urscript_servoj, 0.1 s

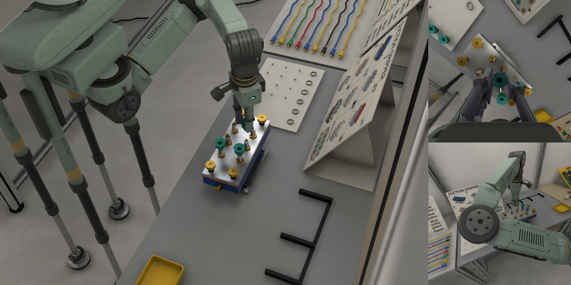R joints -78 113 64 114 58 102 83, 591 88 1025, 0 0 -100, 79 -62 0, 27. Torso joints 605. Base. Camera 1073 -720 2029, -39 53 -75, 85 52 -8
servoj([-1.3674, 1.9753, 1.1209, 1.9929, 1.0053, 1.7782, 1.4566])
rq_move(198)
set_torso([0.605])
set_base([0.000, 0.000, 0.0000])

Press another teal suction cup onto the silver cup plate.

servoj([-1.3411, 1.9717, 1.1413, 2.0088, 1.0161, 1.7495, 1.4276])
rq_move(215)
